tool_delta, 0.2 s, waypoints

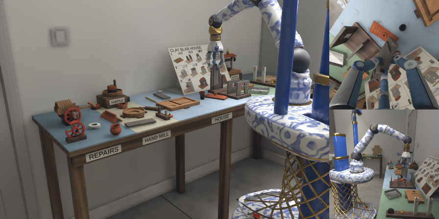R 277 278 1690, 1 100 -2, -83 2 56, 16, tips 0 -13 148, 15 10 147, -15 10 147. Base. Camera 442, -1 29 96, 100 3 0

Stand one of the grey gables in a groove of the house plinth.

R570523499501501466486t500513494i495490496m505490496
